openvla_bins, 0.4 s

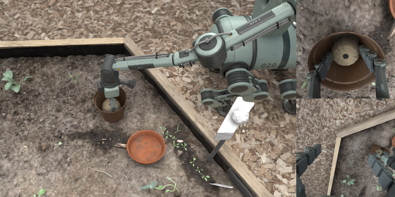R -55 -437 1092, 0 54 84, 4 84 -54, 116. L -148 25 1214, -7 55 83, 25 82 -52, 73. Camera 1105, 0 -54 -84

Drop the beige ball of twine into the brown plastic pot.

128 128 128 128 128 128 255 128 119 114 128 128 128 163
